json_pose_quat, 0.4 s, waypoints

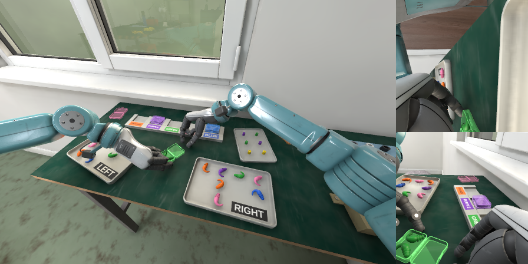R 589 132 18, -49 30 -82, 52 85 0, 5, tips 15 32 125, 16 62 126, 7 44 74. L 512 182 12, 59 -37 -72, 53 85 -1, 30, tips 14 -15 124, 15 -77 125, 7 -44 73. Base. Camera 284 19 356, 72 17 -67, 23 -97 0
{"right": {"position": [0.589, 0.132, 0.018], "rotation": [0.289, -0.260, -0.918, -0.079], "gripper": 0.005, "thumb": [0.015, 0.032, 0.125], "index": [0.016, 0.062, 0.126], "middle": [0.007, 0.044, 0.074]}, "left": {"position": [0.512, 0.182, 0.012], "rotation": [0.359, 0.252, 0.892, -0.108], "gripper": 0.030, "thumb": [0.014, -0.015, 0.124], "index": [0.015, -0.077, 0.125], "middle": [0.007, -0.044, 0.073]}, "base": [0.000, 0.000, 0.000]}

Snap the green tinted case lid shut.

{"right": {"position": [0.585, 0.135, 0.018], "rotation": [0.288, -0.261, -0.918, -0.081], "gripper": 0.006, "index": [0.015, 0.062, 0.126], "middle": [0.007, 0.043, 0.074]}, "left": {"position": [0.512, 0.182, 0.036], "rotation": [0.357, 0.254, 0.893, -0.104], "gripper": 0.015, "thumb": [0.016, -0.022, 0.124], "index": [0.016, -0.071, 0.125], "middle": [0.007, -0.044, 0.069]}}
